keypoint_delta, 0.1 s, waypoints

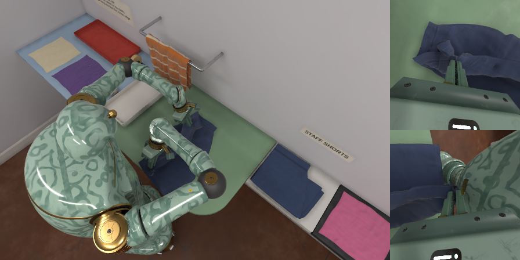R -190 932 380, -28 90 -33, -51 -43 -74, 7. L -35 996 627, 26 96 -10, -48 4 -88, 3. Base. Camera 1129, 0 86 51, 100 1 0

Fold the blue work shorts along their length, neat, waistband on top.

R518540477498498495503502502 L502516492498501496502501504 B500499500
